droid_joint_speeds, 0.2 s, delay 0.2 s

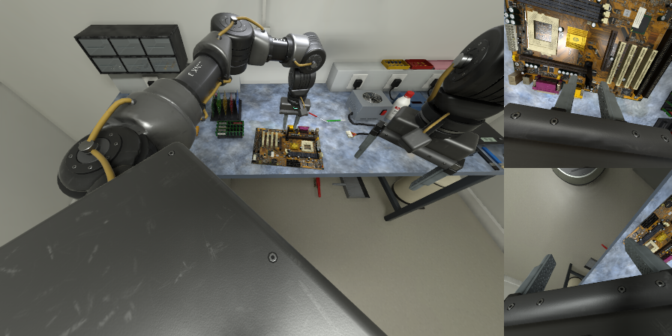R joints 144 -5 -133 105 -31 41 -159, 456 -18 1142, 0 0 -100, 0 100 0, 110. L joints 95 30 -108 69 -78 10 166, 620 324 943, 0 0 -100, -61 79 0, 34. Torso joints 765. Camera 101 50 1448, 40 39 -83, 70 -72 0

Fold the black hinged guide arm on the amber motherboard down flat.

[0.00, 0.01, 0.00, 0.01, 0.00, -0.01, 0.00, 0.00, -0.07, -0.02, 0.00, -0.05, 0.05, -0.03, -0.02, 0.69, 0.001]
